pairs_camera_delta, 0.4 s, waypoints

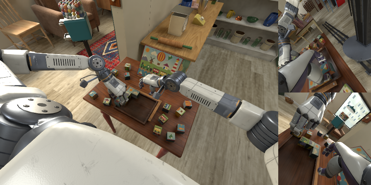R 40 -16 680, -15 46 87, -72 -65 22, 48, tips 15 15 124, 24 77 126, 7 78 126, -10 41 66, -22 39 59. L -111 41 637, 0 59 81, -86 -42 31, 33, tips 15 -22 124, 23 -70 125, 6 -70 125, -10 -43 56, -22 -41 51. Camera 629, 0 -59 -81

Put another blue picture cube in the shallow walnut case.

R: position x=+143 y=+25 z=-24 rotation rx=-6.2 ry=+20.5 rz=+21.9 grip=-1 thumb thumb_x=+0 thumb_y=+0 thumb_z=+0 index index_x=+0 index_y=+0 index_z=+0 middle middle_x=-1 middle_y=+0 middle_z=+0 ring ring_x=+0 ring_y=+0 ring_z=-1 little little_x=+0 little_y=+0 little_z=+0 | L: position x=+0 y=+0 z=+0 rotation rx=+0.0 ry=+0.0 rz=+0.0 grip=-15 thumb thumb_x=+1 thumb_y=-14 thumb_z=-3 index index_x=-1 index_y=+7 index_z=-2 middle middle_x=+0 middle_y=+7 middle_z=-2 ring ring_x=+0 ring_y=+0 ring_z=+0 little little_x=+0 little_y=+0 little_z=+0
